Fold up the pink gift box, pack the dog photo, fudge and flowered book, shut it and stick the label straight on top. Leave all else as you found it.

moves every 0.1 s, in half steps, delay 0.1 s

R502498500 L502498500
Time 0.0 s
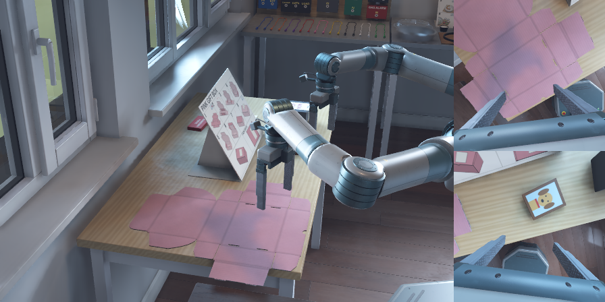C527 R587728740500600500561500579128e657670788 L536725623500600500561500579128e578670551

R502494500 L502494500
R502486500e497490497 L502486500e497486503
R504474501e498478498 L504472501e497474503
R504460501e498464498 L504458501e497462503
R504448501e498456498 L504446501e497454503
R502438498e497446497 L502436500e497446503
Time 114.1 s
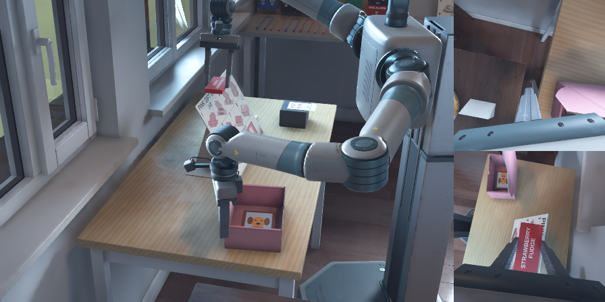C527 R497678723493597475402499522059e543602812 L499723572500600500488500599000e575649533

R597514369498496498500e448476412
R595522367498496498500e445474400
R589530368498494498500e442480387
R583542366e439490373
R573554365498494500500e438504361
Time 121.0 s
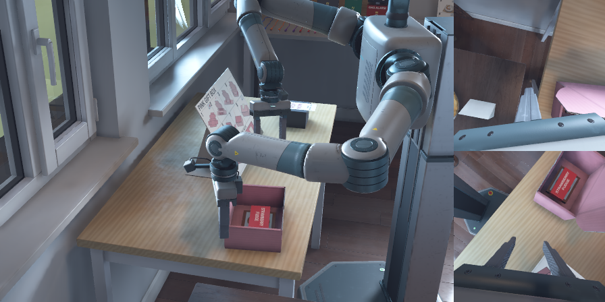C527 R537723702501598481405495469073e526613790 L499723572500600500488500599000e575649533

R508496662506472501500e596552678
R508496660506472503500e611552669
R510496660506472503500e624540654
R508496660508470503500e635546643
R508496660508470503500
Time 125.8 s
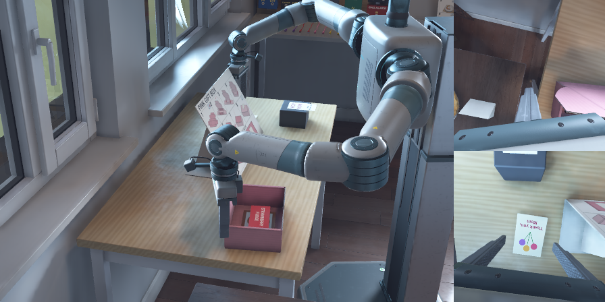C527 R513735835500600500466500406128e591637851 L499722572500600500488500599000e575649533

R500548500500498502500e476508493
R502554500
R500558500
R500554500
R502540500
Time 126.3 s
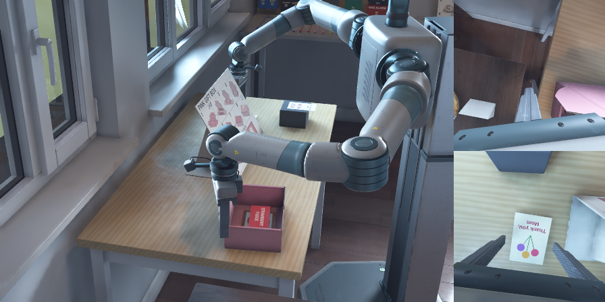C527 R513749835500600500466500406128e586639849 L499722572500600500488500599000e575649533

R502522500
R502508500
hold
hold
hold
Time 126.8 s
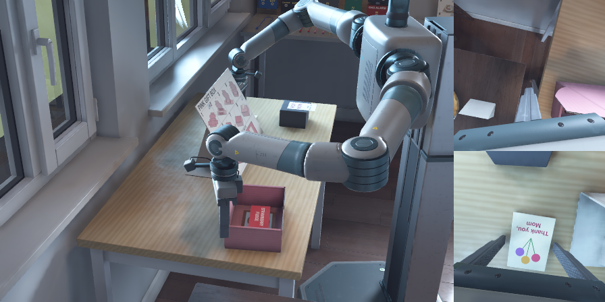C527 R513753835500600500466500406128e585640849 L499722572500600500488500599000e575649533

R502500500500500500460
R502500500500500500460
R502500500500500500460
R502500500500500500490
R502500500500500500490
R502500500500500500490
R502492500
R502480500
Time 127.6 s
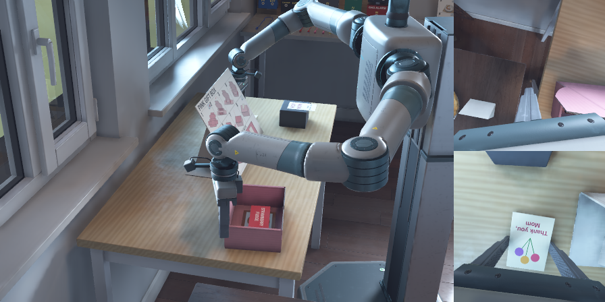C527 R513753835500600500467500406104e584640848 L499722572500600500488500599000e575649533

R502458500
R502430500
R502428500
R502448500
hold
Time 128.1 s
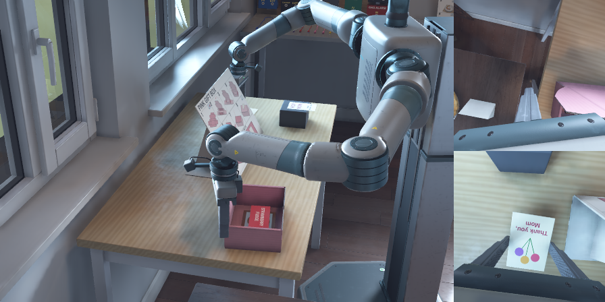C527 R513742836499600500466500406104e589638850 L499722572500600500488500599000e575649533

R502494500
hold
hold
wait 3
R504496499
hold
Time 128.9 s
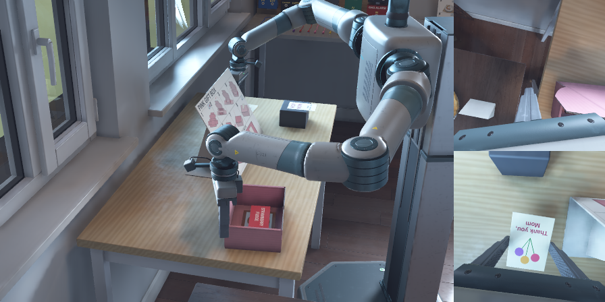C527 R513741835500600500467500406104e589638850 L499722572500600500488500599000e575649533

hold
hold
R544476497500508500500
R586450491500516500500
R603410477500530500500
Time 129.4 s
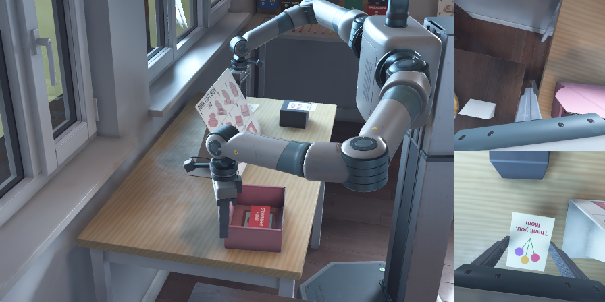C527 R519738835500600500463500407104e597638852 L499723572500600500488500599000e575649533

R594382460498538500500
R574368444498544498500
R563370430500548498500
R553380410500548498500
R546392388500548498500
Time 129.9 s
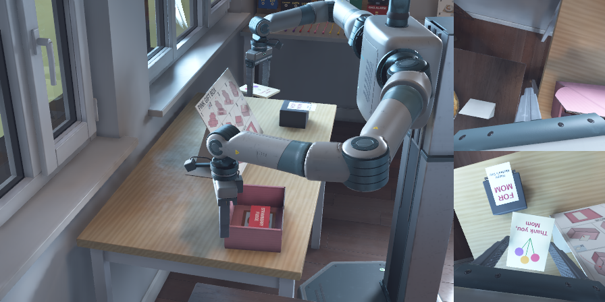C527 R535713823499600500436499423104e615639855 L499722572500600500488500599000e575649533

R536412368497544496500
R525432354497542496500
R511454345500542498500e397460484
R502472340500544498500e370448474
R491488338498546498500
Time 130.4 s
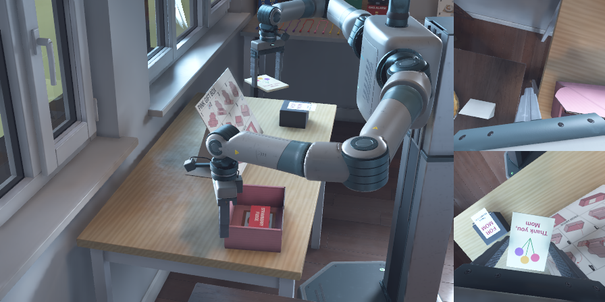C527 R539700796499600501416499445104e605635854 L499722572500600500488500599000e575649533

R483502338498548498500
R477516337498548498500
R471526339498548498500
R467534339498548498500e323474395
R463538342498548500500e330484380
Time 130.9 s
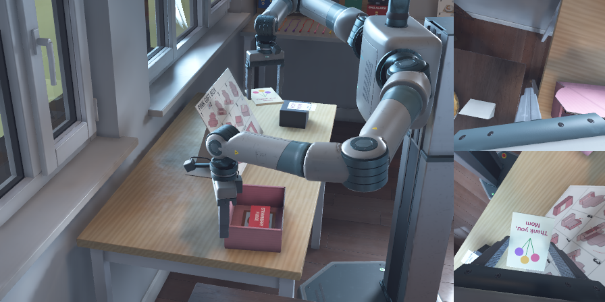C527 R534702763500600501402500478104e571625842 L499723572500600500488500599000e575649533

R461538343498546500500e343494371
R458536345498544500500e358504364
R443528350496534501500e375508358
R433518363498522500500e395508366
R447508403e432504406
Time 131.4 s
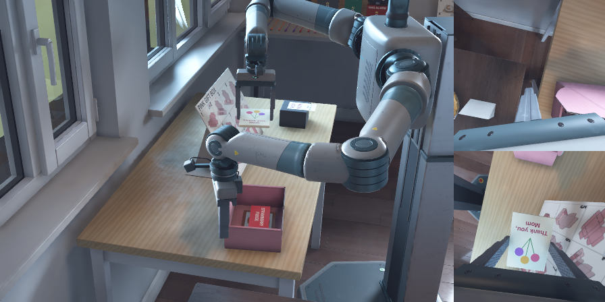C527 R522709728500600501401500510104e534623809 L499722572500600500488500599000e575649533

R473504448
R492500483
hold
hold
hold
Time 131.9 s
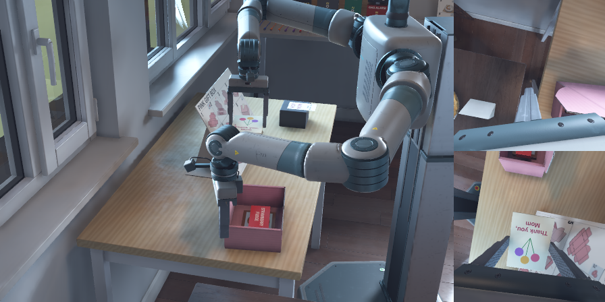C527 R519710721500600500401500512104e530623803 L499722572500600500488500599000e575649533

hold
hold
hold
R501498504
hold
hold
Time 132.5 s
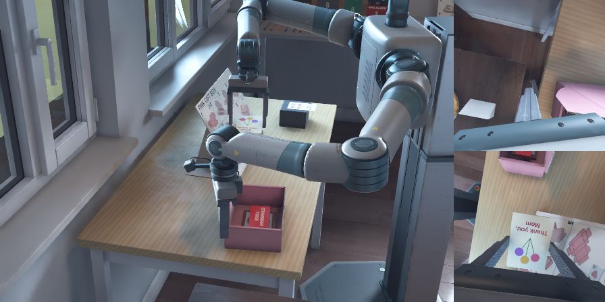C527 R519710721500600500401500511104e530623803 L499723572500600500488500599000e575649533

hold
hold
B497503500
B488510500
B476520500
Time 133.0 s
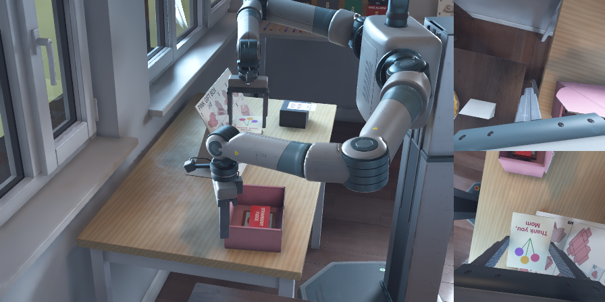C527 R519711721501600500401501512104e531623803 L500723571500600500488500599000e576649533

R509494496500500502500 B465528500
B459533500
B459534500
B464531500
B472523500
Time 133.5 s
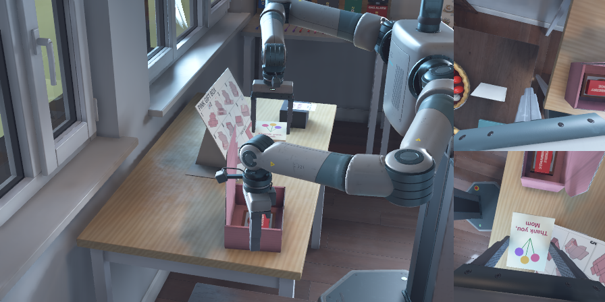C527 R542710703499600500401499511104e552623786 L522722554499600500488500599000e598649516

B484513500
hold
hold
hold
hold
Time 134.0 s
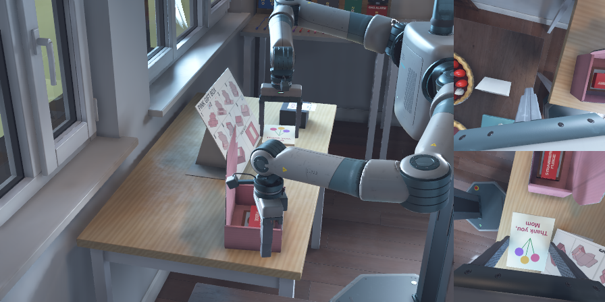C527 R544711702500600500401500512104e557623783 L524723552500600500488500599000e601649513

hold
hold
hold
hold
R489510457
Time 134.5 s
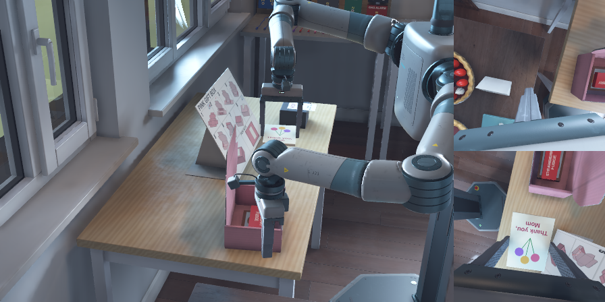C527 R545710701500600500401500511104e556623783 L525723551500600500488500599000e601649513

R479518408
R469526370
R465530358e439526361
R465530360e449526363 L502498500
R467530362e459524359
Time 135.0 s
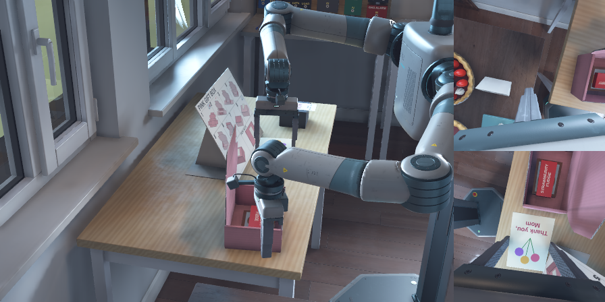C527 R538716676501600501401501512104e545627758 L525723551500600500488500599000e601649513

R467530362
R467530362
R465530360
R465528360
R465530360498502502500e501534357
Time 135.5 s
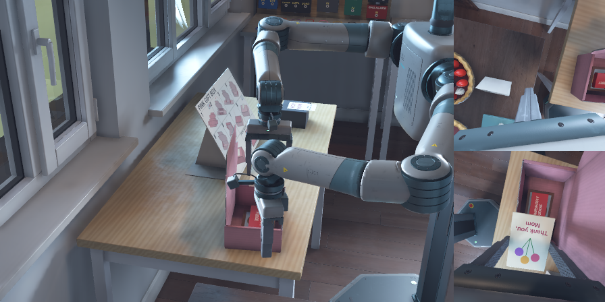C527 R531723647501600501401501512104e540634728 L525723551500600500488500599000e601649513

R467526368
R477518409
R488508453
R496500489496500503500
hold
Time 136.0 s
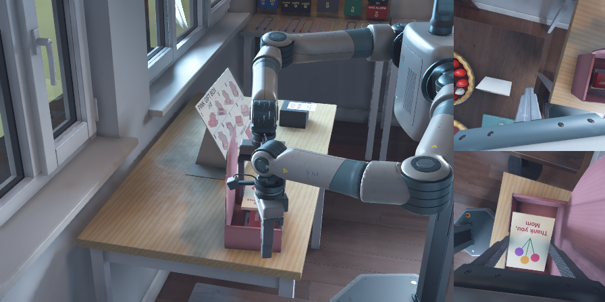C527 R526727628500600501401500512104e541639710 L525723551500600500488500599000e601649513

hold
hold
R494546501
R488586502
R491598504
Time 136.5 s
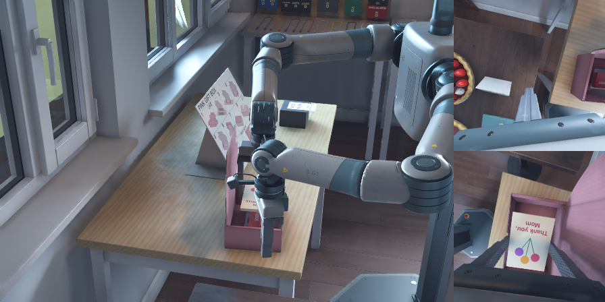C527 R525733628500600500401500512104e542643709 L526723551500600500488500599000e601649513

R493570504e507548484
R498542502e504526491
R503526504e503516493
R503516504e502514491
hold
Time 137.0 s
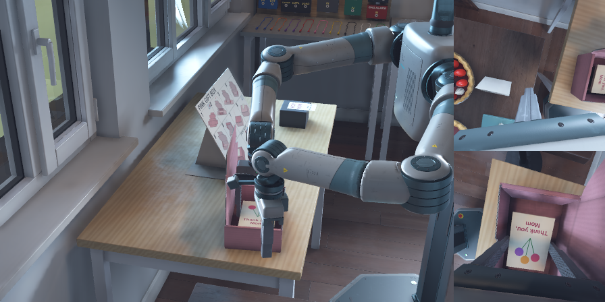C527 R524744629500600500401500512104e542650708 L525723551500600500488500599000e601649513

hold
hold
R502496502
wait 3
R503496504
hold
hold
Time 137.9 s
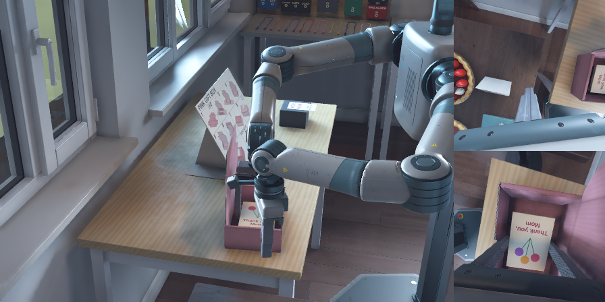C527 R524744629500600500401500512104e542650708 L525723551500600500488500599000e601649513

hold
R502496502500500500514 L502498502500500500540
L502498502500500500540
L502498502500500500540
L502496502500500500516
hold
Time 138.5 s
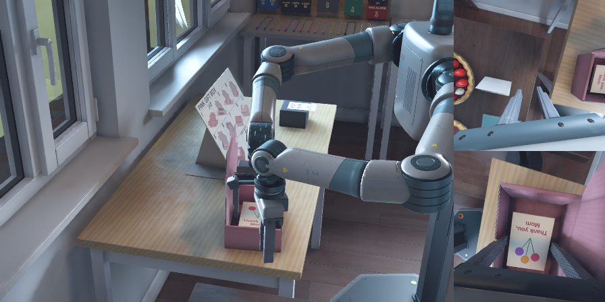C527 R524744629500600500401500512118e542650708 L525723551500600500488500599044e601649513

hold
R502490502
R503446504
R509396506 L499496504500506500500
R537372521e489416535 L484488520498534500500e495502503
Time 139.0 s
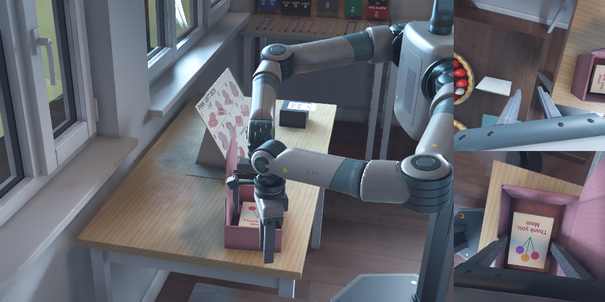C527 R525737629500600500401500513118e542645710 L525723551500600500489500599044e601649513

R564382544e491416555 L467478537498566502500e454502526
R570412584e491430588 L454470552498588502500e440500535
R557440619e495450615 L449468558498598500500e433492540
R532464647e501466635 L447468558498600500500
R510474657 L448468556498602500500
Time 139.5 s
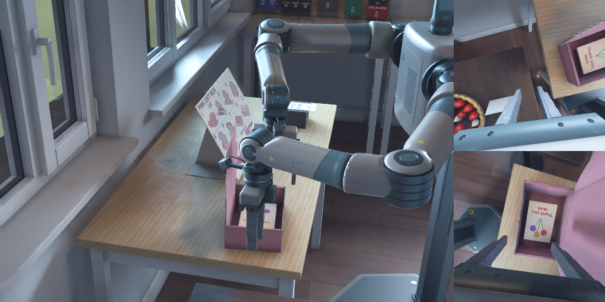C527 R535719643499600499401499512118e540632724 L517718559499600500540500592044e593648517

R492478661502500500500 L448468554498602502500
R477476656 L448468554498602502500
R451472641 L448466556498600502500
R420464618e528482596 L448466556498600502500
R389456584e516482550 L448468556498600502500
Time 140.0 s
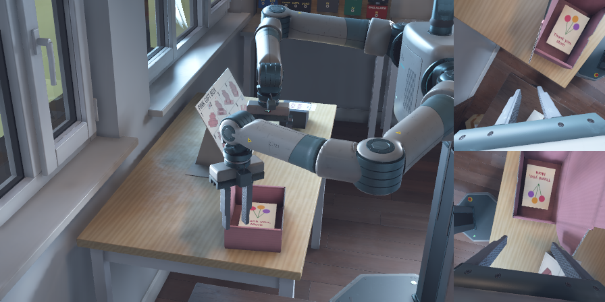C527 R530714675499600500401499512118e544627755 L506712571499600500592501539044e581646526

R376452552500500502500e507480513 L451470551498596502500
R407466523 L466480535500568500500
R451480508 L486488519500536500500
L497492507
R500496502
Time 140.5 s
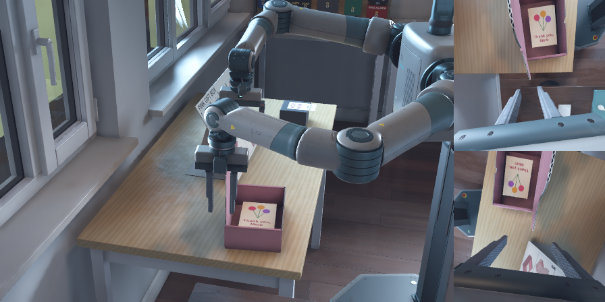C527 R511707684499600500401499512118e546624761 L497707579499600500599501488044e572644535

hold
hold
hold
hold
R502500500 L502500500
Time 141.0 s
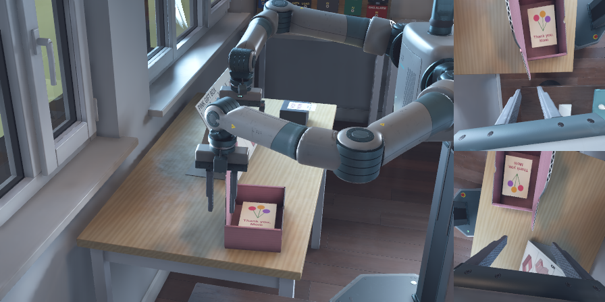C527 R511707684498600500401498512118e546624761 L497707579498600500599502488044e572644535

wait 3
L502498502
hold
hold
R497502474500500500460 L506500529500500500492
R493504446500500500460 L508504558e479500525
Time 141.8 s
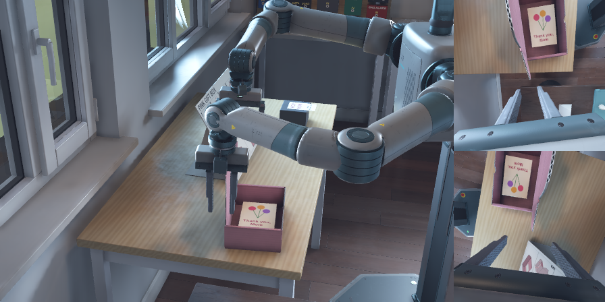C527 R511707683498600500401498512113e546624760 L498708579498600500599502488035e572644535

R491506424500500500460 L511506582
R491506424500500500460 L511506582
R495506448500500500462 L510504559
R499502474 L507500533
hold
